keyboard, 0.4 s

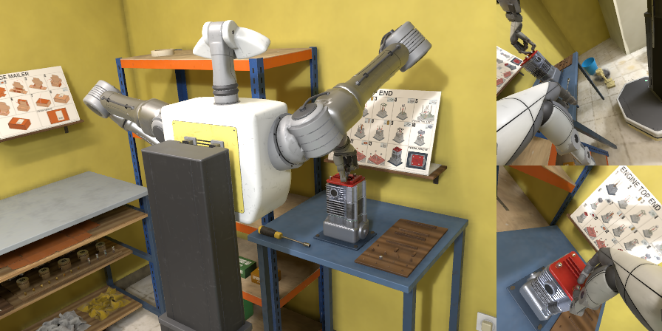R 292 576 1529, 11 99 -5, 41 0 91, 5, tips 17 36 122, 18 66 124, 7 47 80, -11 44 71. L -192 701 1605, 0 100 0, -93 0 36, 74, tips 9 10 133, 16 -112 134, 6 -47 81, -11 -43 72. Base. Camera 817, -2 31 95, 100 8 0

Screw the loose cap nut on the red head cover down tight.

R> k1 q8 x5 thumb 1 7 0 index 0 -1 0
